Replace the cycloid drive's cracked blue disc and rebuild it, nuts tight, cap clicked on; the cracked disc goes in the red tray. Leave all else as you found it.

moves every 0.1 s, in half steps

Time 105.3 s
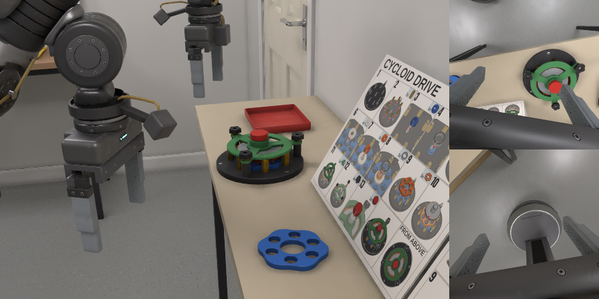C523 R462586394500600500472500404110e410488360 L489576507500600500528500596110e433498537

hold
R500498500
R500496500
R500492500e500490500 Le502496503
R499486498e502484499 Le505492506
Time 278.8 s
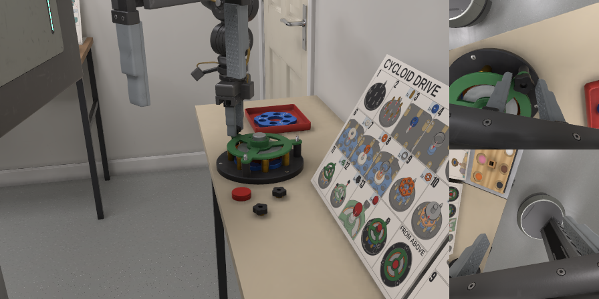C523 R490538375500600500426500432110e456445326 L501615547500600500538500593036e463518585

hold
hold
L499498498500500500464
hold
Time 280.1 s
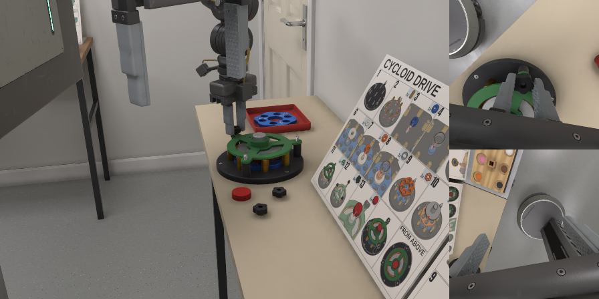C523 R490538375500600500426500432110e456446326 L501615547500600500579500562026e463517585

L499500498500616500500
L499500498500616500500e503492500
L499500498500614500500
L499500498500614500500
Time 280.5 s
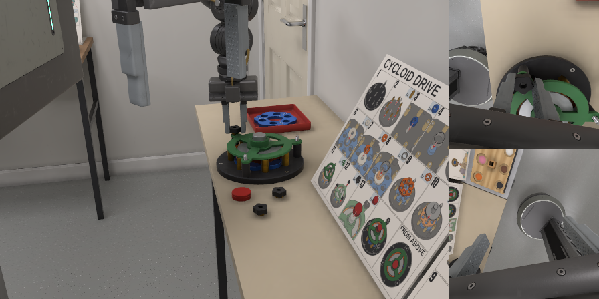C523 R490538375500600500426500432110e456446326 L501615547500600500599500483026e464517585

L500500500500616500500
L500500500500616500500
L500500500500614500500
L500500500500616500500e504492499
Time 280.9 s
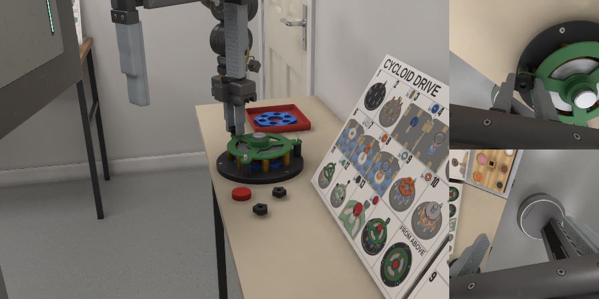C523 R490538375500600500426500432110e456446326 L501615547500600500552500415026e463517585

L500500500500614500500
L500500500500614500500
L500500500500614500500
L500500500500614500500
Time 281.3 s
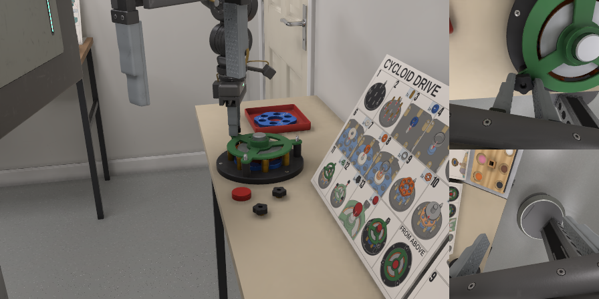C523 R490538375500600500426500432110e456446326 L500615547500600500473500404026e464516585

L500500500500616500500
L500500500500616500500e503492500
L500500500500614500500
L502500499500614500500
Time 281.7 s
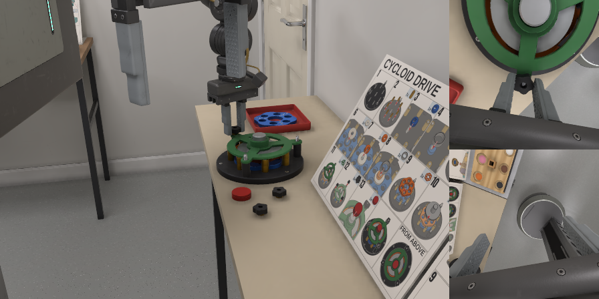C523 R490538375500600500426500432110e456445326 L500615547500600500410500456026e464515585

L502500499500616500500
L502500499499616498500
L502500499499616498500
L502500499500590500500e503496500
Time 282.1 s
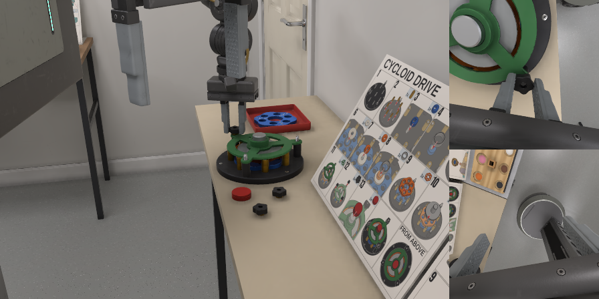C523 R490538375500600500426500432110e456445326 L500615547500600500404500528026e464516585

L502500499500544500500
hold
hold
L500500497499500498510
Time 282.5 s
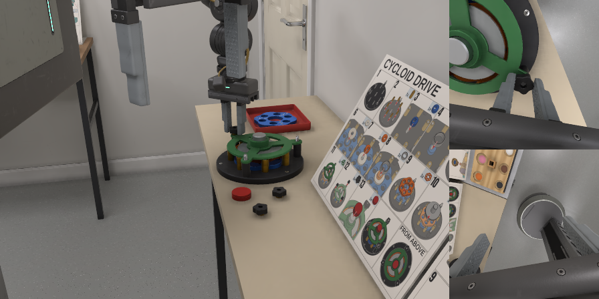C523 R490538375500600500426500432110e456446326 L500615547500600500417500556026e464515585

hold
hold
hold
L500500500500492500500
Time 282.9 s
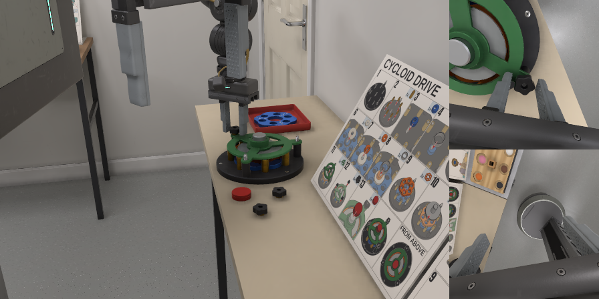C523 R490538375500600500426500432110e456446326 L501615547500600500417500555036e464515585

L500500500500452500500
L500500500500410500500
L497500500500390500500e501496502
L499500498500384500500
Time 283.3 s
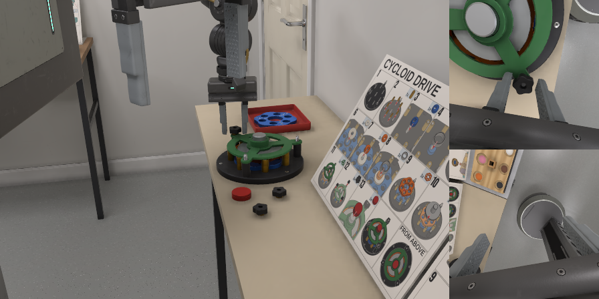C523 R490538375500600500426500432110e456445326 L500615547500600500400500496036e464515585

L502498499500386500500
L500500500500384500500
L500500500500384500500
L499500498500384500500
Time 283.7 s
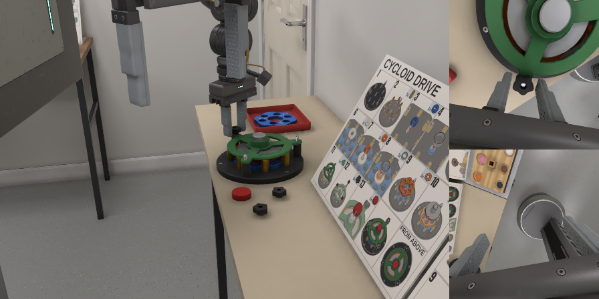C523 R490538375500600500426500432110e456445326 L501615547500600500437500423036e464516585

L502500499500386500500
L500500500500384500500e503496500
L500500500500384500500
L502498499500386500500
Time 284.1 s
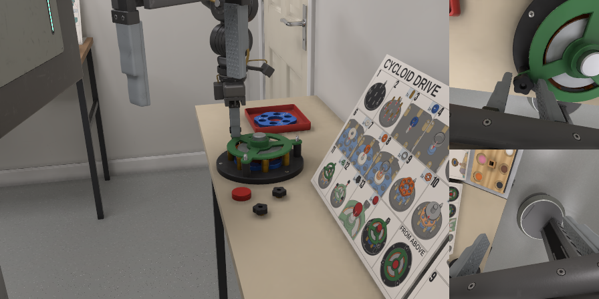C523 R490538375500600500426500432110e456445326 L501615547500600500505500400036e464516585

L500500500500386500500
L500500500500386500500
L500500500500386500500
L501500502500386500500e503496500
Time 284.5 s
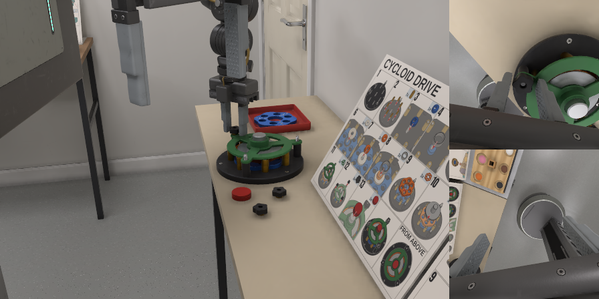C523 R490538375500600500426500432110e456445326 L501615547500600500578500437036e463517585

L501500502500386500500
L502498499500386500500
L497500500500384500500
L498500501500384500500
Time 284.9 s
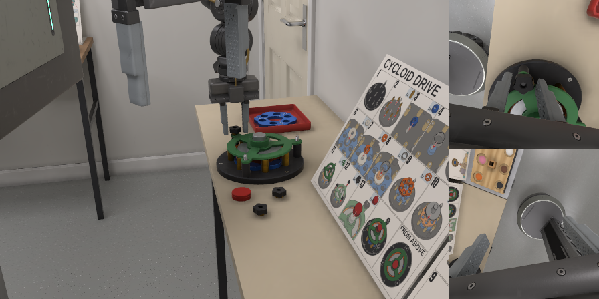C523 R490538375500600500426500432110e456446326 L501615547500600500599500515036e463517585

L500500500500384500500
L500500500500384500500e500500500
L500500500500386500500
L498500501500394500500
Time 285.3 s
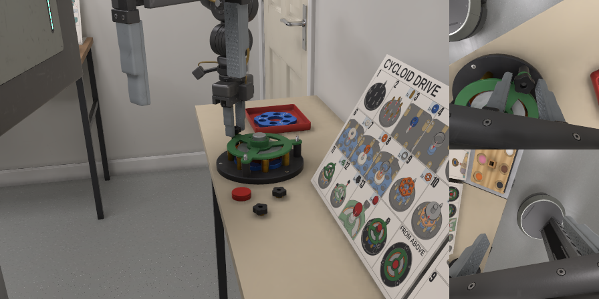C523 R490538375500600500426500432110e456445326 L501615547500600500554500584036e463518585

L500500500500434500500
L500498500500476500500
hold
L500500500500500500464
